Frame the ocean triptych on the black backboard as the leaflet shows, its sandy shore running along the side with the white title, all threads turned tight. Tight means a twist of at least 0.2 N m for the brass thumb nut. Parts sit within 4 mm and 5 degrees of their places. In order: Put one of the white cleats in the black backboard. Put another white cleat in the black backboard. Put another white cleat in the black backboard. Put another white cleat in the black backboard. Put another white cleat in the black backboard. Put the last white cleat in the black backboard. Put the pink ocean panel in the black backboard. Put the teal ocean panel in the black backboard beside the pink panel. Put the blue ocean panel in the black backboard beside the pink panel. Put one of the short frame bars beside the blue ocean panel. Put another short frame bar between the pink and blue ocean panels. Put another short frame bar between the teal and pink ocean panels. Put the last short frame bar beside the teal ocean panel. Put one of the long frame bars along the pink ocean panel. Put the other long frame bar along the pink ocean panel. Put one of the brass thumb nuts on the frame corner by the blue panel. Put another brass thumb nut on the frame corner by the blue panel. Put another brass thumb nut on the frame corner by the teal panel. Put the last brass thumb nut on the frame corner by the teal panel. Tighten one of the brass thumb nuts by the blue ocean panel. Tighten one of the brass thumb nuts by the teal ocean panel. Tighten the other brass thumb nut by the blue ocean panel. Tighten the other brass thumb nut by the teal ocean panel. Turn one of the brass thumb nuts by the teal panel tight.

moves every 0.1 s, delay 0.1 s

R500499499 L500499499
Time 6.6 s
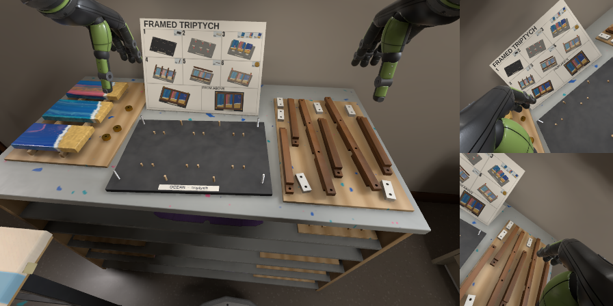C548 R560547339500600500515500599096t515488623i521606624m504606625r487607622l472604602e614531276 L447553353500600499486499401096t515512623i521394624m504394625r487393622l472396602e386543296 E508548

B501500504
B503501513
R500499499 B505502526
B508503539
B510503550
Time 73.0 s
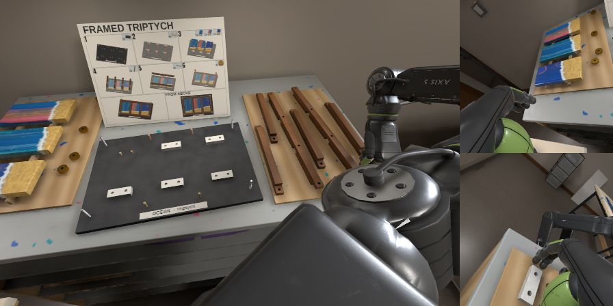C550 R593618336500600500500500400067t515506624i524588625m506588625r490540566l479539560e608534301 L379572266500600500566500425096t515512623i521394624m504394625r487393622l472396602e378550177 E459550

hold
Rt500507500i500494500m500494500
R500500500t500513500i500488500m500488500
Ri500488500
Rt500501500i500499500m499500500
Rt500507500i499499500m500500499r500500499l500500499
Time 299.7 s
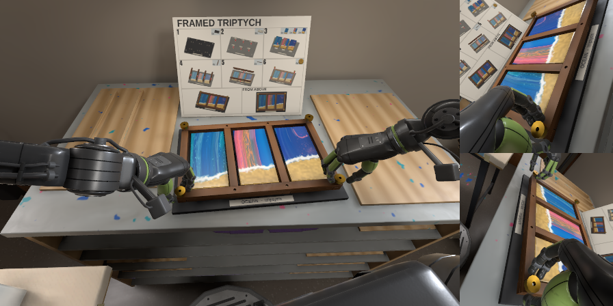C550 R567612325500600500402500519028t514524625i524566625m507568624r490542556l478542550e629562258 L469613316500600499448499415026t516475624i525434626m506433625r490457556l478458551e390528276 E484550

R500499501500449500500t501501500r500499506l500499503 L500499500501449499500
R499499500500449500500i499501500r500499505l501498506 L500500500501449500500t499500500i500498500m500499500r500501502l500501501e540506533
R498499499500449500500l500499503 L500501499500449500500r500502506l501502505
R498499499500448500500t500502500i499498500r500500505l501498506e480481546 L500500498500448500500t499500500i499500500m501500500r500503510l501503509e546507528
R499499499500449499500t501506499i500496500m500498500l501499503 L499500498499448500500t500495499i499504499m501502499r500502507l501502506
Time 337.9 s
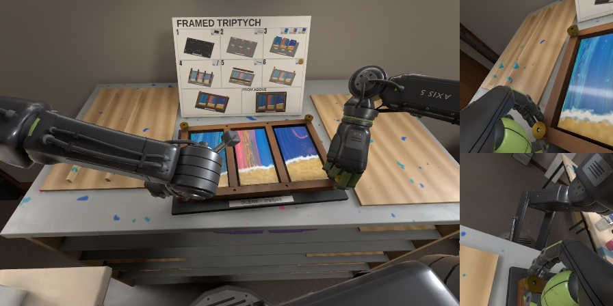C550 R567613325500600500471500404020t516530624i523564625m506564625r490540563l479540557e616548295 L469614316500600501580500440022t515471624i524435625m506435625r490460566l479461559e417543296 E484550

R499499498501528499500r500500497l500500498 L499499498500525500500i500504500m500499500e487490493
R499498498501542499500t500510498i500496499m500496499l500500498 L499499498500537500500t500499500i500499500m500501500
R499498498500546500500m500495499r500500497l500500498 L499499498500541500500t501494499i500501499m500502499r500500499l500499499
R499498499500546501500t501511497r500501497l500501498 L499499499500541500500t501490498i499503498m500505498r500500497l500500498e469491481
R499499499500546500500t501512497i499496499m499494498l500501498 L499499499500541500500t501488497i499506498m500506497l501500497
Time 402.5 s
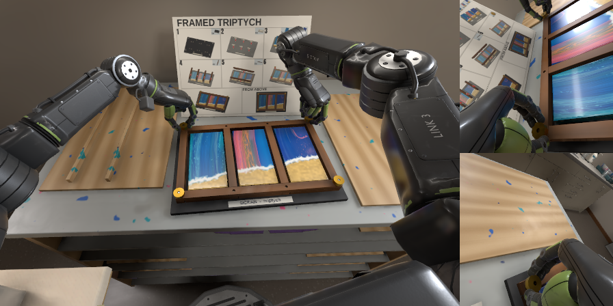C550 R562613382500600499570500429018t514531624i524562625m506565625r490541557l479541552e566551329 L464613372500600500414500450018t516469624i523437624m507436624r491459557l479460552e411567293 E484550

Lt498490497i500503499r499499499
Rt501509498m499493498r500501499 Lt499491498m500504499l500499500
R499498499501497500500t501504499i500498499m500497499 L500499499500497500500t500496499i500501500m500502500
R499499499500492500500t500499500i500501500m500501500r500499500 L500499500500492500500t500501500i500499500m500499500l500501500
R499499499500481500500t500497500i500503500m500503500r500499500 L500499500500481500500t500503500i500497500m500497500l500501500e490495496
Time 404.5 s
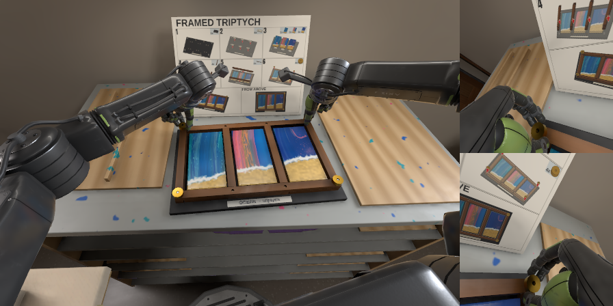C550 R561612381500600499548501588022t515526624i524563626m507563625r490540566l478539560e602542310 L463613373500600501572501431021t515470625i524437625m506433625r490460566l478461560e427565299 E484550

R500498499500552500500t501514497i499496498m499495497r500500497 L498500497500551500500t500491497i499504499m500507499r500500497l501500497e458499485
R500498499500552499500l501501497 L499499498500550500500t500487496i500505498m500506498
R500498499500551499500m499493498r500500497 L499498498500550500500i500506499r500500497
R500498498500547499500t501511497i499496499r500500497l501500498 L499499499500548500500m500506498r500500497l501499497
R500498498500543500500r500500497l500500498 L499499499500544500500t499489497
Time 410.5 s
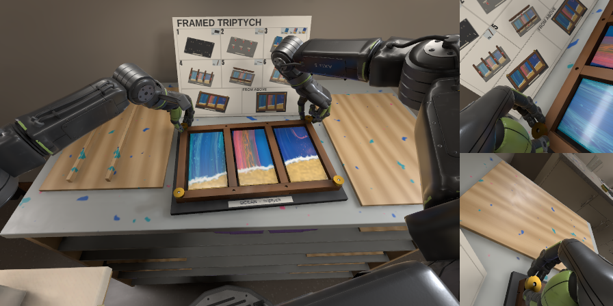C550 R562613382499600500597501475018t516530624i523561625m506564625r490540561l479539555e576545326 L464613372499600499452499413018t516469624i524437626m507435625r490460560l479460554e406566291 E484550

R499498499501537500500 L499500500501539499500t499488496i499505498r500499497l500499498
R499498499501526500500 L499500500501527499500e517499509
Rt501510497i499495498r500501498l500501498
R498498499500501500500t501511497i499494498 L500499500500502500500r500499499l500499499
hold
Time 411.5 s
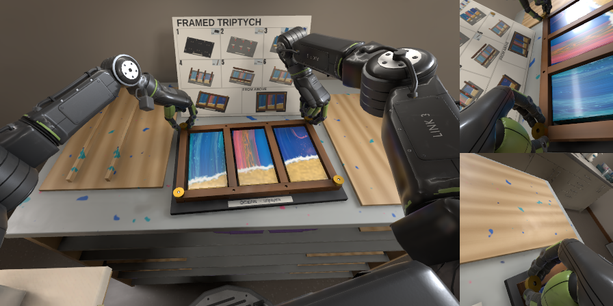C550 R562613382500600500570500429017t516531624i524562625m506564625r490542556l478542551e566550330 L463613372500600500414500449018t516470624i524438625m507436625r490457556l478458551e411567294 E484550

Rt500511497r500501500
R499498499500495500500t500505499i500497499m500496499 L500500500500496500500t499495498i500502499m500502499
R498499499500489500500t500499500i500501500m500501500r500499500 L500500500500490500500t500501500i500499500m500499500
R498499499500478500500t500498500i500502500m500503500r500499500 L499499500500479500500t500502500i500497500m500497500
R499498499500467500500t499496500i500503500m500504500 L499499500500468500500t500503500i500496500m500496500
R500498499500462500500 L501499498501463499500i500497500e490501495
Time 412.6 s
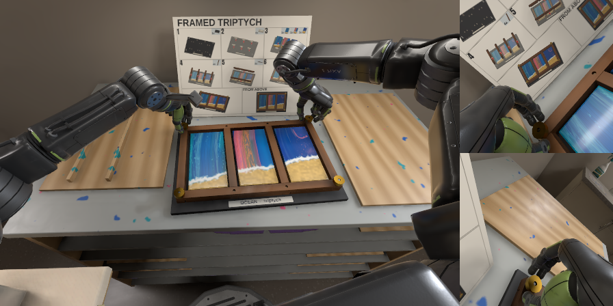C550 R562613382500600499599500517026t516527624i524566625m506568626r490542556l478542551e585542323 L464614372500600500490500400026t515474624i524433625m507432625r490458558l478459552e409570291 E484550

R500499498500449500500m501499499r500499508l501498507 L500499499500448500500t500498500i500501500m500502500r500501507l501501506
R499499498500450501500t500504500i499498500m501497499r500500505 L499498499500448500500t500496499m500501500r500499504l501500504
R499499498500452501500t500503500i500497500m500496499r500500503 L500499498499451500500t500497500i500502500m500502500r500500503e550487515
R499498498500472500500t500504500i500496500m500496500 L500499498499471501500t500497501i500503501m500504501r500500501l500500501
R500498499501497500500t499498500i500496500m500496500 L499498498500496501500t500498501i500503501m500499501e506490503
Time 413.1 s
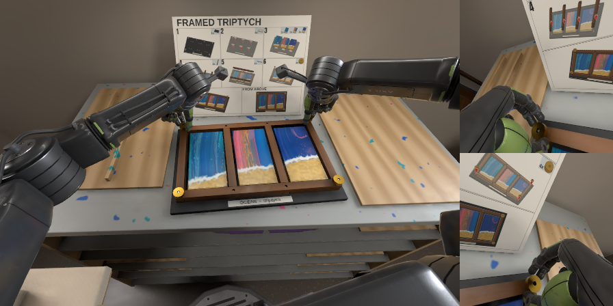C550 R561612381500600499544501590023t516528624i523566625m506566625r490540566l479539559e604542309 L464613373501600500575499434023t515471624i524434625m507433625r490460565l479461559e429567299 E484550

R499498500501521500500i500496500m500496500 L497500498499522500500t500497500i500504500e477495496
R498498500500539500500t500503500i499500500m500501500e472494523 L498500498499541500500t500498499i499501499m499503499
R498499499500546500500t501509498i500500499m500499499r500500498l500500499 L498500498500549500500t500494498i499503499m499506498r500500498l500500499
R499499499500548500500t501513497i499497498m500496498r500500497l501500497 L498499498500550500500t500489497i499505499m500508498r500500497l501500497
R500499499500547500500t501512497i500495499m500494498 L499499498500550500500t499488497i499505499m500506498
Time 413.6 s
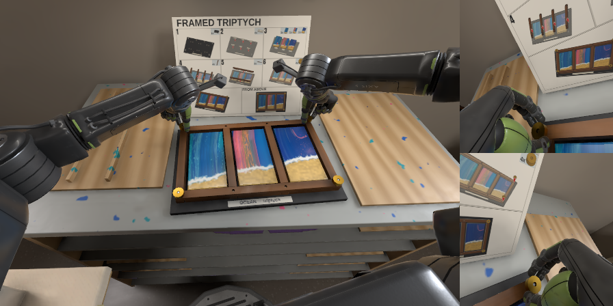C550 R561613382500600500576500565020t515529624i523563625m506565625r490540566l479539559e596541316 L464613373500600500540500409019t517470624i523437625m506435625r490460566l479461559e417565296 E484550

R501498499500546500500m499493497r500500497l501501497 L499499498500549500500t498488496i499506498r500500497l501499497e475500488
R500498499500543499500r500500497l501501498 L498499499500547500500t498488496m500506498r500500497l501500497
R500498499500540499500i499496499l500500498 L498499499501543500500
R500498499500538500500m500493498r500500497l500500498 L498499499501541499500r500500497l500500498
R499498499500537500500 L498499500500541499500
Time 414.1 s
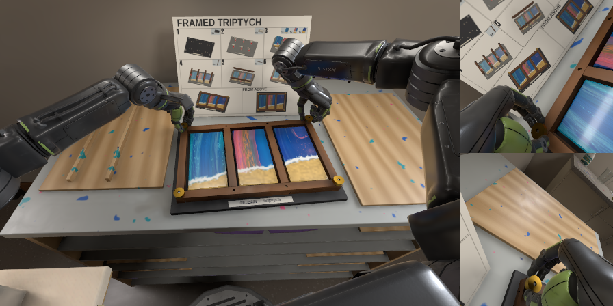C550 R562613382500600500599500487018t515530624i524562625m506564625r490540561l479540555e579545325 L464613372499600500456499410017t516469624i523438625m506436625r490460561l479461555e406566291 E484550

R499498499500535500500l500500498 L498499500500539500500t499490497i500504499m499505498l500500498
R499499499500521500500t501504499i500498500m500497499r500501500l501500500 L499499500501524500500t499496499i500502499m500502499r500499500l501500500e514498508
R499499499500502500500t500499500i500501500m500500499r500500501l500500501 L499499500501504499500t500501500i500499500m500499500r500500501l501500501
R499498498500483500500t500497500i500503500m499502499 L499499500500484499500t500502500i500497500m500496500
R499498498500471500500t500496500i500503500m499503500e517489494 L499499499500469500500t499502500i500496500m500496500
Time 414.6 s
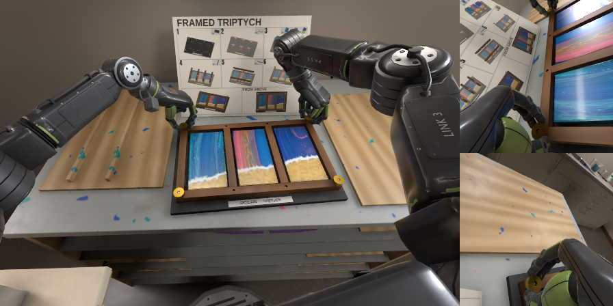C550 R562613382500600499584500445019t515530624i524563625m506565625r490540560l479540553e570549329 L464613372500600500418500442019t517471624i524438625m506436625r490460560l479460554e410567293 E484550

R499498499500464500500 L500499498500462500500e491504494
R500499498500462500500i500502500m500501500r500500501 L500498498500460499500
R500499498500461500500i500502500r500500502l500500502 L500498499500457499500r500500501
R500499499500459500500t500499500i500502500m501500500r500501504l500499504 L500498500501454500500t500501500i500499500r500500502l500500502
R500499499500455500500 L501499500501451500500r500500503
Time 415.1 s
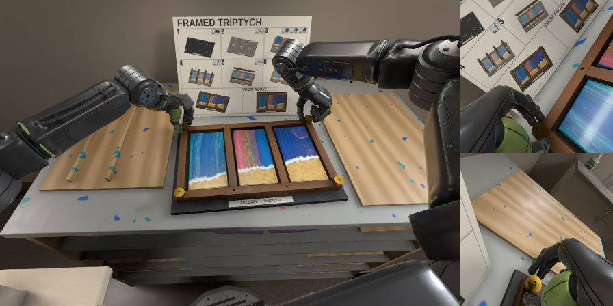C550 R562613382500600499600500507026t515526624i524567625m506568625r490540561l478540554e583543324 L464614372500600499473499404025t516472624i524434625m506432625r490460561l479460554e407567291 E484550

R499499498500453500500i500501500r500500502l501500503 L501499499500450500500t499502500r500499503l500501502
R499498498500454501500t500502500i500498500m500498500r500500502l501500502e535497476 L500498499500449500500t499499500i500501500m500502500r500500504l500500504
R499498498500454501500t501503500 L500499499500449500500t499497500i500500501m500501500l500500503
R499498498500455500500t500501500m500498500l500500501 L500499499500451500500t499498500m500502500e551491515
R500499498500473500500t500503500i500495500m500495500 L500500498499470500500t500496500i500504500m500504500
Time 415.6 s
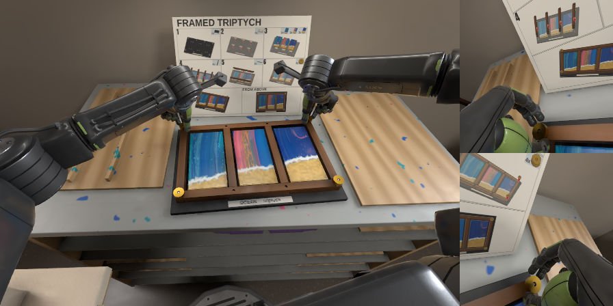C550 R561613382500600499559501581024t515527624i524566625m506567625r490540566l479539559e601541312 L464613373500600501562500421025t515473624i524433625m506433625r491460566l479461559e424567298 E484550

R500498499501496500500t500503500i500495500 L499498498500494500500t500496500i500506500
R498498499500519500500t500499500i500495500m500495500 L498500498500519500500i500506500m499500500e480497496
R498499500500537500500t500504499i500499499m500500499 L498500498499539500500t500499500i500501500m500502500
R499499500500545500500t501509498i499498499m500497498r500500497l500500498 L498500498499548500500t500495499i499501499m500503499r500499499l500500499
R500499499500548500500t501512497i499497498m500495497l501500497e464498525 L498499498500551500500t499489497i499503498m500506498r500500497l500500497
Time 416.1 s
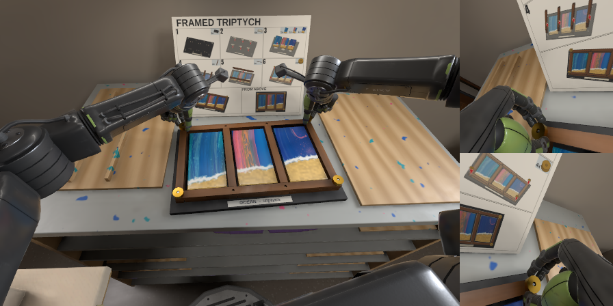C550 R561612382500600499562500578021t515528624i524562626m506564626r490541566l479539560e599541313 L464613373500600500559500419019t516470625i524437626m506434625r491460566l479461559e422564298 E484550

R500498499501548500500 L499499498500551500500t499487496i499505498l501500497
R500498499500546499500t501509498i499495499m499493498r500500497l501501497 L499499498500549500500t498487496i499506499m500506498r500500497e475501488
R500498499500542499500t501508498i499496499m499494498 L498499499501545500500r500500497l501499498e482497491
R500498499500539500500t501507498r500500497l500500498 L498499499501543500500m500507498l500500498
R499498499500536500500t501509498m500494498r500500497l500500498 L498499500500540500500i500506498r499500497l500500498
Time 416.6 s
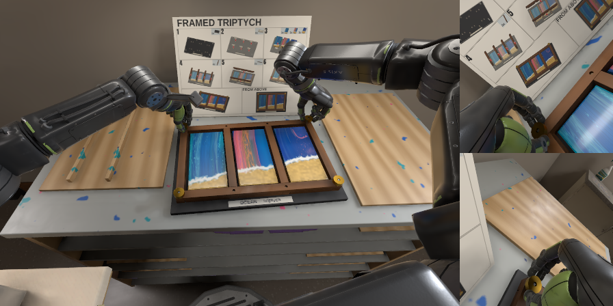C550 R562613382500600500600500503018t514530624i523561625m506564625r490541561l479540555e582543324 L464614372499600500472499404017t516469624i523438625m506436625r491460562l479461556e406564291 E484550

R499498499500536500500t501507498i500497499m500495498l500500498 L498499500500539499500r499500497l500500498
R499498499500536500500r500501497l500501498 L498499500500539499500
R498498499500525500500t501503499i500498499m500497499r500500499l500500499 L499499500501529499500t499494498i499502499m500503499r500500499
R498498499500507500500t500499500i499500500m500499500r500500501l500500501 L499499500501510499500t500499500i499500500m500499500r501500502l500500501
R499498498501488500500t500497500i499502500m500501500 L499499500500489500500t500502500i499497500m500497500
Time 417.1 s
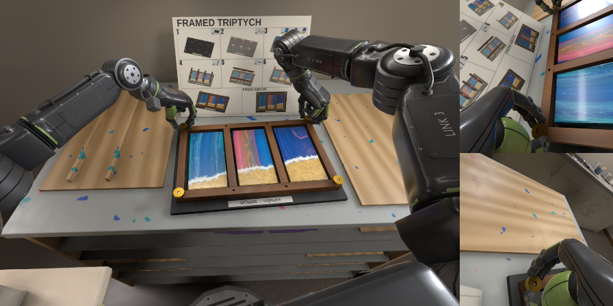C550 R562613382499600499583500444019t515530624i524562625m506565626r491541558l479540553e570549329 L464614372500600500418500443017t517470624i524439625m506437625r490460559l479460553e410567293 E484550

R499498498501473500500t500496500i499503500m500502499 L499499499500472500500t500503500i500495500m500495500e487492495
R499498499500465500500m500502499 L500499498500464500500t499503500e488493495
R500498499500463499500t500499500 L500499498500461499500e496504497
R500498498500461500500 L500498499501458499500i500498500
R500499498500459500500i500501500m500501500r500500502l500500502 L500498500501455499500r499500502l500501502
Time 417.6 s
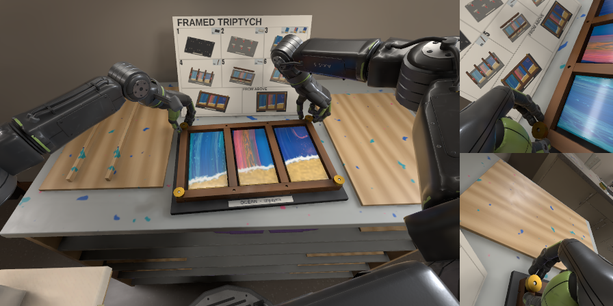C550 R562612382500600500599500487026t514526624i523566625m506568625r491541559l479540554e579544325 L464613372500600499453499412026t516474625i524433625m507432625r491460561l479460554e406566291 E484550

R500499498500456500500t500499500i501502500r500500504l500499503 L501498499500452500500t499501500r499499503l500501504
R500499499500454500500r500500504l500499504e531492481 L501498499500450500500r499499504
R500499498500453500500 L500499500500449500500r500500502
R499499498500453500500t501501500m500499500r499500503l500500503 L500499499500449500500t500496499m500501499r500500502l500500502
R499498498500454500500t501506499i499497499m500497499r499500501l501500500 L500499498499449500500t500492499i500502500m500504499r500500499l501500500e551494515
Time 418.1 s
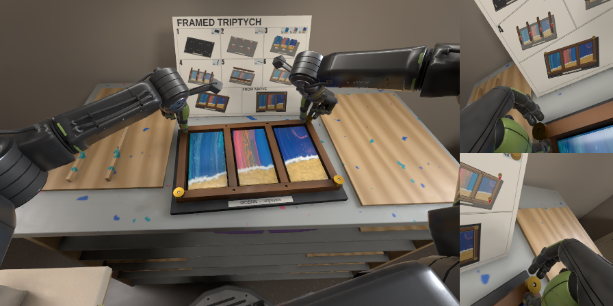C550 R561612382500600500576500565028t514526624i524568625m506568625r491540564l478539558e596540316 L464613373500600500540500408028t515475625i524432625m507431625r490460565l478461558e417566296 E484550

R499498498500466500500t501503501i500496500m500496500r500500502l501500501 L500499498499462500500t500495500i500504500m500505500r500500501l501500501e540489510
R500498499500489501500t500502501m500496501r500500501 L500498498500486501500t499497500
R499499499500513501500t500496501m500497501l500500501 L498499498500512501500t500503500i500504500m500499500l500500501
R498499500500533500500i500496500m500495500 L498500498499535500500i500504500
R498498500500544499500t500503499i499500500m500499499 L498500498499547500500t500501500i500502500m500501499e457499488
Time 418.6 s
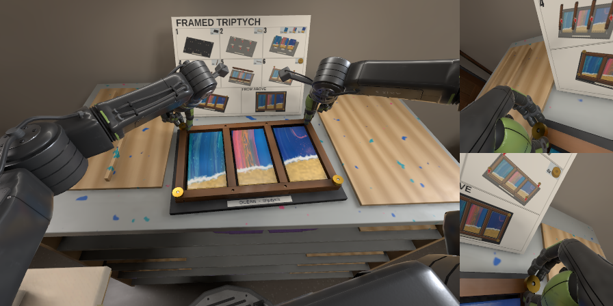C550 R561612382500600499546501589022t515527625i524564625m506564626r490540566l479539559e603542309 L463613373499600501574501433021t515470624i524436625m507434626r490460566l479461559e428563300 E484550

R499498499500547499500t500510498i499498499m500497498r500500499l500500499 L499499498500550500500t500494499m500504499
R500499498501547500500t501514497i499497499m500495497r500500497l501500497 L500499498500550500500t501488498i499502499m499506499r500500497l500500498
R501499498501547500500t501512497i500496499m500493497 L501499498500550500500t501486496i499505498m499507498l501500497e473502487
R500498499500543500500i500496499r500500497l501501497 L500499498500547500500t500488497i499506498r500500497e480496490
R500498499499539500500t501510498r500500497l501501497 L499499499500543499500i499507498r500500497l501499497
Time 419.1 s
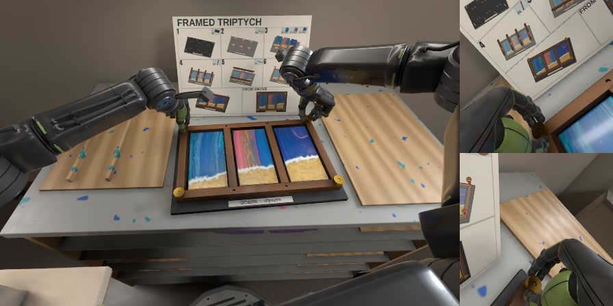C550 R562613382499600500597501524018t515530624i523562625m506564625r490540563l479539557e587542322 L464614372499600500493500400018t516469624i523436625m506436625r490460564l479461558e409564293 E484550

R500498499500537500500t501511498i499496499 L499498499500540499500t499489497r500500497
R499498499500536499500t501507498i499498499m500495498r500500497l500500498 L499499499500539499500i499506498l500500498
R499498499500535499500t501507498r500501497l500500498 L500499499500538500500r500500497l500500498
R499499498500532500500l500500498 L500499499501535500500
R499499498500518500500t501507498m499493498r500501497l500501498 L500498499501520499500r500499497l500499498
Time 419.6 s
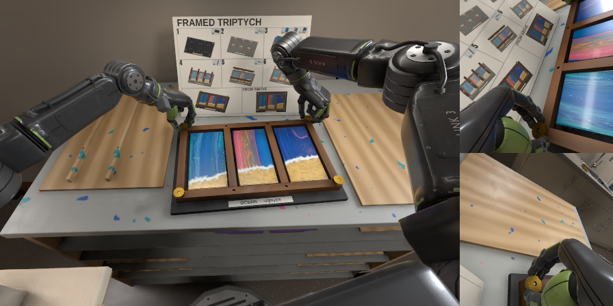C550 R562613382500600500589500454018t515530624i523563625m507565625r490540559l479540554e572548328 L464614372500600499426499433018t516469624i523437625m505436624r490460560l479461554e408566292 E484550

Rt501506498m499494498
Rt501507498i500496499m499493498r500501498l500501499 L500499499500501500500
Rt501509498l500501499 Lt498488497i500504499r499499499l500499499
Rt500510497i499495499m500493497r499501499
R499498499501498500500t500507498i499497499m500495498r500501500 L500499499500499500500t498492498i500503499m500503499r500499499
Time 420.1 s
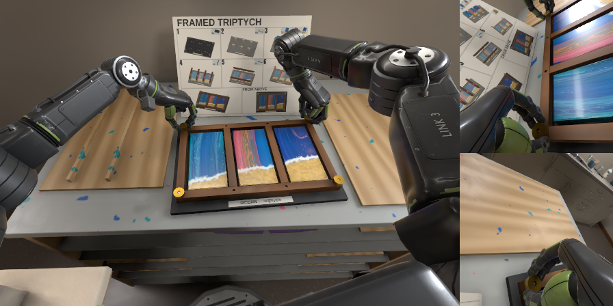C550 R562613382500600500580500440018t516530624i524563625m506564625r490542556l478541551e569549329 L464614372501600500415501447018t516470624i523438625m505437624r490459557l479459552e411567293 E484550

R499499499500495500500t500501500i500499500m500499500r500500501 L499499499500495501500t500498500i499501500m500501500r501500500l500501500
R499499498500488500500t500498500i500502500m500502500r500499500l500499501 L499499498500488501500t501501500i499498500m500498500l500501501
R499499498500477500500t500497500i500503500m500503500r500499500 L499499499501476500500t501503500i499496500m500496500r500501501e486493494
R499499499500468500500 L499500499501466500500i500497500
R500498499500463500500e521486491 L500499498500461500500m500499500e494502496
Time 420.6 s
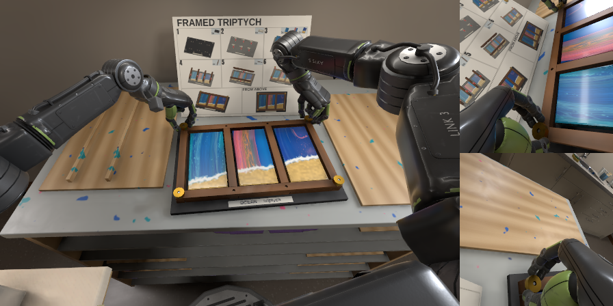C550 R562613382500600500590500457022t517528624i524565625m506566625r490542556l478541552e573548328 L464614372500600500427500432022t516472625i523435625m505435625r491459557l478460552e408565292 E484550

R500498498500462500500 L501498498500459500500t500502500r500500501l501500501e504517499
R500499498500460500500 L500499498500456499500t499501500i500499500m500499500r500500503l501501503
R500499498500457500500t499499500i500501500m500501500r500500503l501499503 L500499499500453499500t499501500r500501503l501501504
R500498498500454500500t499498500r500499504 L500498500500450500500m501499501l500500503
R499498498500454500500i500502501 L500498500500449501500i500499501r500500502l500500503
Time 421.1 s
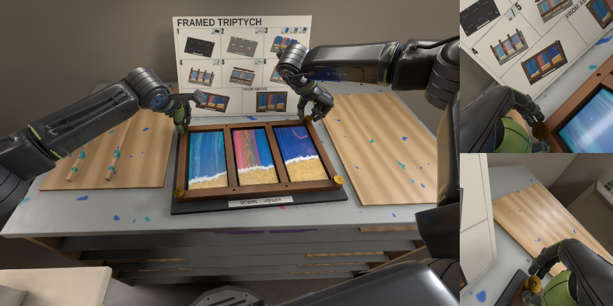C550 R562613382500600499595500530025t516527624i524566625m506567625r490541557l478540552e587541321 L464614372501600500498500400026t516474625i523433625m505433625r490460560l479461555e409568292 E484550

R499499498500454501500t499500501m500499500r500499507l500499506 L500498499500449501500t500498499i500499500m501499500r500500505l500500504
R499499498500453501500t500505500i500499500m500497499r500500505l500500504 L500499499500449500500t500493499i500502500m500502499r500499504l500500502e549496515
R500498499500460500500t500504501i500494500m500495500r500500505l500500504 L500499498500457500500t500495500i500505500m500505500r500500504l500500502e545489513
R500498499500481500500t500505500m500495500 Lt499500500m500504500e523486507
R499498499500507500500t500499500i500495500m500496500 L498499498499505501500t500503500i500505500m500499500
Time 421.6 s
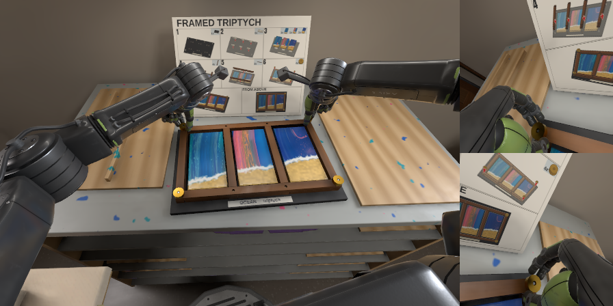C550 R561613381500600499540500591023t515528624i524566625m506565625r490540565l478539559e605542308 L464613373501600501577500436022t515471624i523434625m506433625r491460565l478461559e430566300 E484550

R498499500500530500500t500504499i500499500m500500499e479495518 L497500498499530500500t500498499i500501499m500502499r499500500
R498499500501546500500t501509498i499497499m500498499r500500498l501500499 L498500498499546500500t501491499i500503499m500504499r499500498l501500498
R499498499501552499500t502515496i499496498m500496498r500500497l501500497 L499500497500552500500t501487497i499505498m500506498r500500497e455498485
R500498499500553500500i499495498m500494498 L500499498500552500500t500487497r500500497l501500497
R501498499500550500500i499494498m499492497r500500497l501500497 L499499498500550500500t499489497m499505498r500500497l501500497
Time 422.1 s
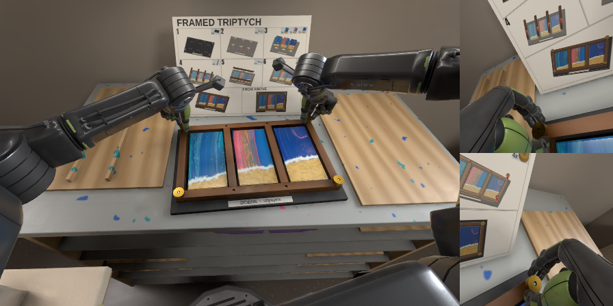C550 R561613382500600500582500557018t515530624i523562625m507565625r490540565l479539558e594541317 L464613373500600500533500406018t517470624i524437625m506436625r490460565l479461558e416564296 E484550

R500498499500547499500r500500497l501500497 L499499498500548500500t498489497i499506498m499506498r500500497
R500498499500544499500 L499499499501545500500r500500497l500500498
R500498499500540500500r500500497l500500498 L499499499501541499500r500500497l500500498
R500498499500538500500l500500498 L498499499500539499500
R499498499500538500500r499500497l500500498 L499499499500539500500r500499497l500499498
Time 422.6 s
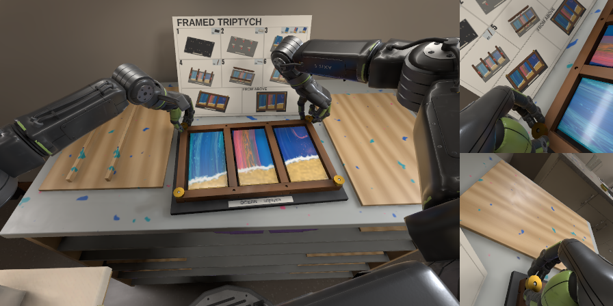C550 R562613382500600500597500474018t515531624i523562625m506564625r491540561l479539554e577546326 L464613372500600500450500413017t516469624i523438625m506436625r490460560l479461555e406566291 E484550

R499498498501538500500 L499500499500540500500e521500510
R499498498501527500500t500506499i500497500m500496499r500500499 L499499500500529499500t499494498i500502499m500503499r500500499l500500499
R499498499500507500500t499500500i500499500m500499500r501500501l500500501 L499499500500509499500t500499500i500499500m500500501r500501501l500501501
R498498499500488500500t500498500i500502500m500502500 L500499499501489500500t500502500i500498500m500497500
R498498499500473500500t500496500i500504500m500504500 L500499498500474500500t499503500i500497500m500496500r500500501
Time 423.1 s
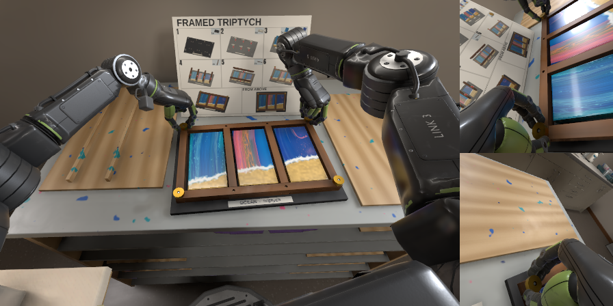C550 R562613382500600500571500430019t515530624i524562626m506564625r491540558l479539553e566551329 L463614372500600500413500450019t517470624i524437625m506436625r490460558l478460553e412567294 E484550

R499498498500465500500e520486494 L499499498500466499500
R500498498500462500500 L500499499500462499500i500498500m500499500e490497495
R500499498500461500500i499500499 L501498499500460499500e500509498
R500499499500460500500 L501498498500458500500t500501500r500500501l501500501e509518501
R500499499500456500500i500501500r499500502l500500502 L500499499500454500500t499501500i500499500r500500502l501500502
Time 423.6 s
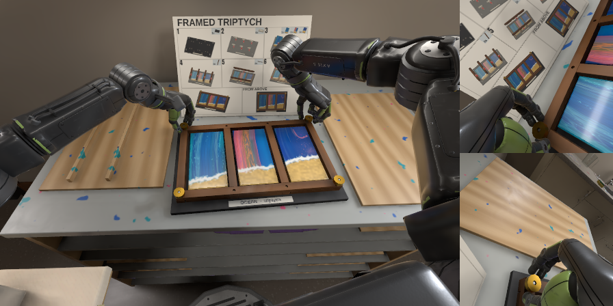C550 R562613382500600500599500485026t515526624i523566625m506568625r491540559l479539553e578544326 L464614372500600500458500409025t516473624i524434625m506433625r490460559l478461554e406567291 E484550

R500499498500453500500t500499500l501499502 L500499500500451500500m501499500
R500498498500451500500r499501504l501499503 L500498499500449500500t499501500r500500502l500500502e532496515
R500498498500449500500t500501500m500499500r500501505l500500505 L500498499500447500500t499500500i500499500r500499505l500500504
R499499498500448500500t500506499i500498499m500497499l500501503 L500499499500447500500t500496499i500500501m500502499r500499504l500500503
R499499498500452501500t500505500i500495500m500495500r500500503l500501502 L500500498500451500500t500496500i500502500m500504500r500499503l500500503e549488515
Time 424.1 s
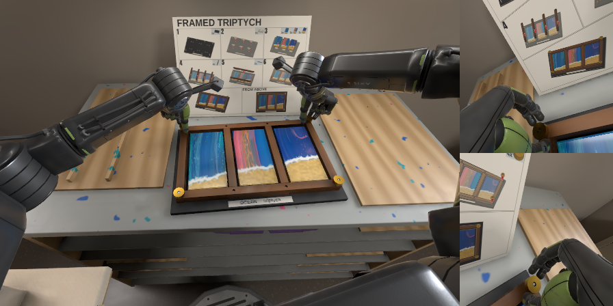C550 R561613382500600499573500568027t515526624i523567625m506568625r490540563l479538557e597541315 L464613373501600500546500411027t515474624i524433625m506432625r491460563l479461557e419569296 E484550

R500498498500474501500t500504500m500495500l500500501 L500500498499473501500t500496500i500503500l500500501
R500498499501500500500t500498500m501496500 L499498499500499501500i500505500m500498501e503490502
R498499500500526500500t500502499i500499499m500500499 L498499498500525500500t500502500e475495496
R499499500500544500500t500508498i499498499m500498499r500500498l500500499e468494526 L497500498499543500500t500499500i500499500m500502500
R499498499500552500500t501513497i499497499m500497499r500500497l501500497 L497500498499551500500t500494498i499500499m500505498r499500499l500500499
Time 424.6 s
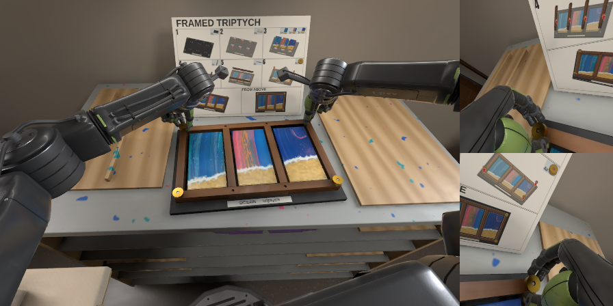C550 R561613382500600499552501585021t515527624i524564625m506563625r490540566l479539560e602542311 L463613373500600501569501427022t515471624i524436625m506432626r491459566l479461560e425564299 E484550

R500498499500553499500t502513497i499495499m500495498 L499499498500553500500t501488497i499503499m500507498r499500497l501500497
R500498500500550499500m500494498r500500497l501501497 L500499498500551500500t500487497i499504499m500506498
R500498500500547499500t502512497i500494498m499493497r500500497l501500497 L499499499500548500500i500504499r500500497e478501489
R500498499501544500500 L499499499501545500500r500500497l501500497
R500498499501540500500r500500497l500500498 L499499499501541500500i500504499m499506498
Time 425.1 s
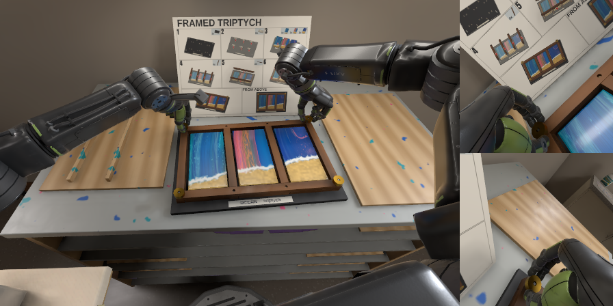C550 R562613382500600499600500508018t515530624i523562625m506564625r490540562l479540556e583543324 L464614372499600499482499402018t517469624i523436625m507436625r490460563l479461557e408565292 E484550

R500498499500539500500i499496499l500500498 L499499499500539499500r500500497
R499498499500539500500t502511497r500500497l500500498 L499499500500539499500r500499497l500500498
R499498499500539500500t503512497r500501497l500501498 L499499500500540500500
R499498499500532500500i499495499 L500499499500533500500e523498512
R499498499500516500500 L500499499500518499500m500504499r500499498l500499498
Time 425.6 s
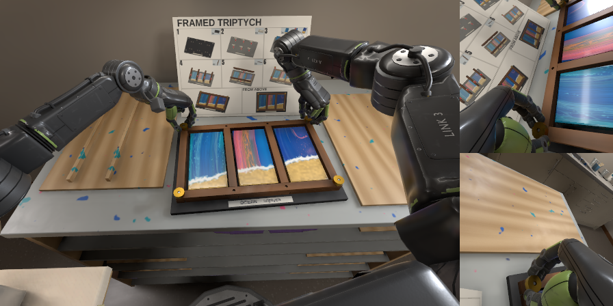C550 R562613382500600500578500438018t515531624i524563625m506564625r491540558l479539552e569550329 L463614372499600500420499441018t517469624i524436625m506436625r490459558l479461553e410568293 E484550

R499498498500504500500i499494498m500492497r499501499l500501499
hold
Rt501509497i499494498m500493498r499501499 Lt498488496r500499499l500499499
R499498499501498500500t500505499i500497499m500496499r500501500 L500499499500498500500t499493498i500502499m500503499
R499498499501495500500t500501500i500499500m500499500r501500500 L500499499500495500500t500499500i500501500m500501500r500500501l500500501
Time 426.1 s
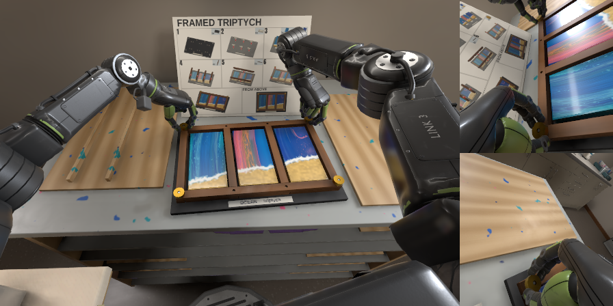C550 R562613382500600499568500427018t516531624i524563625m506564625r490542556l478541551e565551330 L463614372500600500411500454018t517469624i524437625m506436625r490458556l478459551e413567294 E484550

R499499499500488500500t500498500i500502500m500502500 L500500499500488500500t500502500i500498500m500498500r500501501l500501501
R500499499500475500500t500497500i500504500m500504500r500499500 L500500499500475500500t500503500i500496500m500496500
R500499498500465500500t500497500 L499499499500465500500
R500498498500462500500e523486492 L500498498501461499500i500499500m500498500
R500498498500460500500t500498500m500501500r500500501l500499501 L501499497501459499500t500502500i500499500r500500502l501500502e497508497
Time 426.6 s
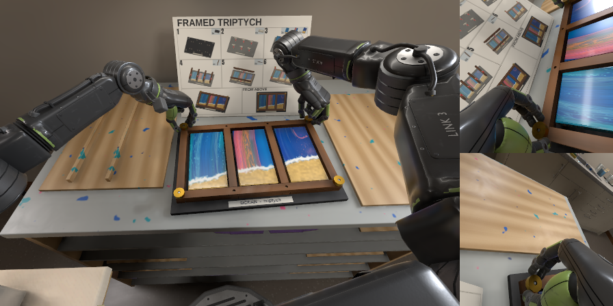C550 R562613382499600500589500455024t516528624i524567625m506568625r490541556l479541551e573548328 L464614372499600500432499427025t517473624i524433625m506433625r490459557l478460552e407566291 E484550

R500499498500460500500r500499502 L500498498500459499500t499502500m500499500r500500504l501500503e508522500
R500499498500456500500t499498500i500501500r500499506l500498505 L500499499500455499500r500501503l501501503
R500499498500453500500 L500499500500451500500t499501500i500499501l501502503
R499499498500451500500 L501498500500448500500t499500500r500500502l501502503e533496516
R499499498500449500500t499502500i500498500m501497500r500500505l501500505e536497476 L500498499500447500500t499498500i500502500m501502500r500500505l500500504
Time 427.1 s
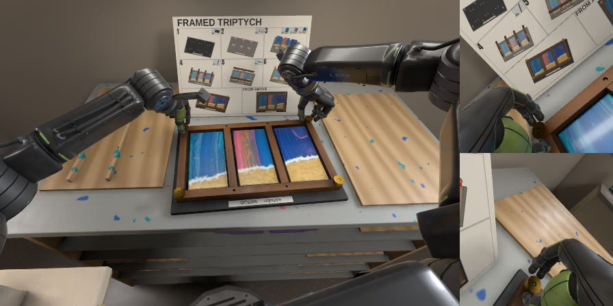C550 R562613382499600500594501534028t516526624i524568625m506568625r490540561l478539555e589542320 L464614372500600500507500400028t516475624i524432625m506432625r490460561l479461555e411570293 E484550

R499499498500448500500t500505499m500498499r500500503l501500503 L499498499500447500500t500496500i500501500
R499499498500451500500t500509498i499496499m500496498r500501500l500501500 L500500498499449500500t500497500i500504500m500503500e552490515
R500498498500472500500t501512497i499495499m500495498r500500497l501500497 L500501497499470500500t500495500i500504500m500504500e532486510
R500498499501497500500t501511497i499495499m500495499l501500497 L499498498499496501500i500505500m500502500
R499498500501521500500r500500497l501501498 L497499498499521500500t499496500i500504500m500501500
